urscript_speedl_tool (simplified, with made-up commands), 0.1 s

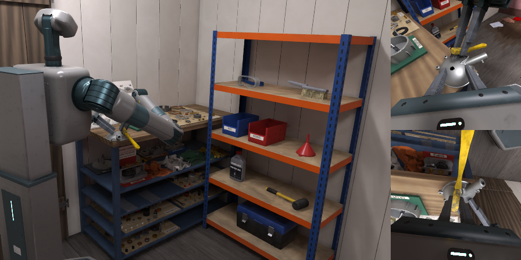R -397 543 1854, -43 83 35, -71 -7 -70, 21. L -465 564 1867, 76 64 11, 15 0 -99, 58. Base. Camera 1470, 1 28 96, 100 -4 0

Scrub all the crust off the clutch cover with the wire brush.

right: speedl(in_tool([0.006, -0.009, -0.050, 0.00, 0.00, 0.00]), a=5)
right: rq_move(254)
left: speedl(in_tool([0.000, 0.000, 0.000, 0.00, 0.00, 0.00]), a=5)
left: rq_move(140)
set_base([0.000, 0.000, 0.00])
